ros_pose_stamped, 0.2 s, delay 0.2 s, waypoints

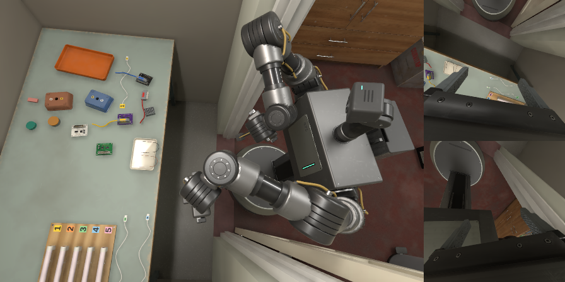R 269 -109 304, -40 -34 -85, 51 -85 10, 110. L 567 140 394, 0 0 -100, 0 100 0, 110. Base. Camera 594 185 1142, -12 -29 -95, -99 15 8
right_pose: {position: {x: 0.2686, y: -0.1088, z: 0.3043}, orientation: {x: 0.931, y: 0.243, z: -0.245, w: 0.119}}
right_gripper: {position: 0.1100}
left_pose: {position: {x: 0.5671, y: 0.1401, z: 0.3941}, orientation: {x: 0.000, y: 1.000, z: 0.000, w: 0.001}}
left_gripper: {position: 0.1100}
base: {forward: 0.0000, left: 0.0000, turn_left: 0.000}

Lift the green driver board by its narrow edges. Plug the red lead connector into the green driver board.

right_pose: {position: {x: 0.2707, y: -0.1084, z: 0.3037}, orientation: {x: 0.930, y: 0.245, z: -0.247, w: 0.116}}
left_pose: {position: {x: 0.5685, y: 0.1392, z: 0.3932}, orientation: {x: 0.000, y: 1.000, z: 0.000, w: 0.000}}
base: {forward: 0.1034, left: -0.0056, turn_left: -0.111}
